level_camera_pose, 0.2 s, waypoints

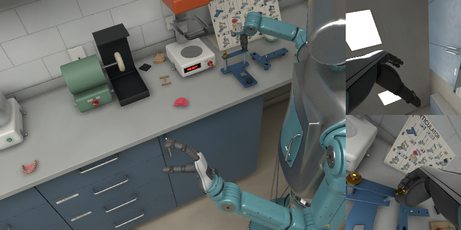R 246 878 1309, 0 100 0, 3 0 100, 17, tips 16 31 124, 24 63 125, 6 64 124. L -107 662 495, -96 -22 19, -24 97 -6, 96, tips 15 12 123, 21 -106 124, 4 -106 125. Base. Camera 1899, -10 71 70, 99 14 0
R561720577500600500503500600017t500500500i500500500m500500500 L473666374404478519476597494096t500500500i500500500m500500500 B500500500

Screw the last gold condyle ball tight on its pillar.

R561719577500600500502500600002t501505499i499496499m500495498
